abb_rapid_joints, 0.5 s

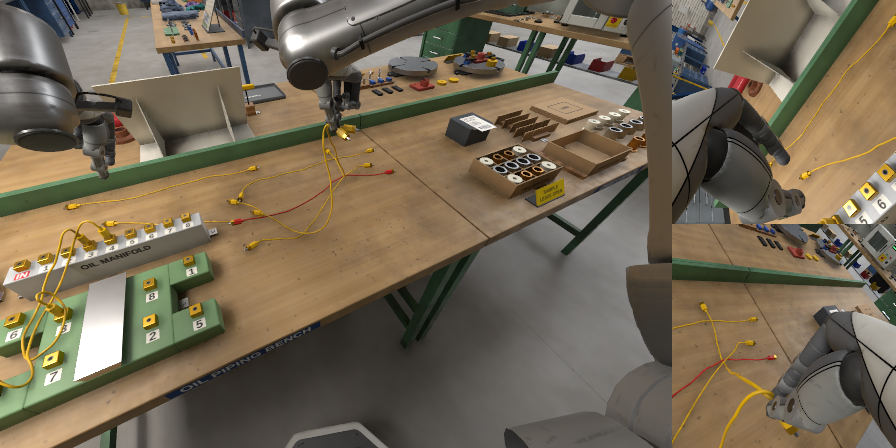R joints 119 45 -102 107 85 -87 120, 668 -93 284, 0 -3 -100, 79 -62 2, 0, tips 17 42 135, 18 57 136, 7 47 74, -11 44 66. L joints 108 80 -104 125 65 -78 74, 625 355 253, -6 30 -95, -98 -18 0, 16, tips 15 -28 134, 16 -73 135, 7 -47 80, -11 -43 71. Torso joints 687. Base. Head -9 46. Camera 136 -11 537, 69 -11 -72, -15 -99 0
T_ROB_R: MoveAbsJ [119.0,45.2,-101.7,107.1,85.1,-87.1,119.9], vmax, fine, tool0;
T_ROB_R: g_MoveTo 0.0;
T_ROB_R: Set_thumb [17.0,41.9,134.9];
T_ROB_R: Set_index [18.2,57.4,136.2];
T_ROB_R: Set_middle [7.1,46.7,74.4];
T_ROB_R: Set_ring [-10.8,44.4,66.5];
T_ROB_L: MoveAbsJ [108.1,80.5,-103.6,124.5,65.3,-77.9,74.0], vmax, fine, tool0;
T_ROB_L: g_MoveTo 15.8;
T_ROB_L: Set_thumb [14.9,-28.2,134.4];
T_ROB_L: Set_index [16.2,-73.3,135.1];
T_ROB_L: Set_middle [7.1,-47.1,79.9];
T_ROB_L: Set_ring [-10.8,-43.0,70.9];
Set_torso [687.4];
Set_base [0.0,0.0,0.0];
Set_head [-8.7,45.9];

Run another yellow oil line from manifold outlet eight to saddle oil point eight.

T_ROB_R: MoveAbsJ [123.0,37.0,-97.1,91.9,87.3,-84.9,106.7], vmax, fine, tool0;
T_ROB_R: Set_thumb [18.1,50.5,131.9];
T_ROB_R: Set_index [19.7,46.5,132.7];
T_ROB_R: Set_middle [7.1,46.7,75.8];
T_ROB_R: Set_ring [-10.8,44.4,67.5];
T_ROB_L: MoveAbsJ [108.2,80.5,-103.6,124.5,65.4,-77.9,73.9], vmax, fine, tool0;
T_ROB_L: g_MoveTo 15.7;
T_ROB_L: Set_thumb [15.2,-28.3,134.4];
T_ROB_L: Set_index [16.1,-73.5,135.1];
T_ROB_L: Set_middle [7.0,-47.1,79.9];
T_ROB_L: Set_ring [-10.8,-43.5,70.3];
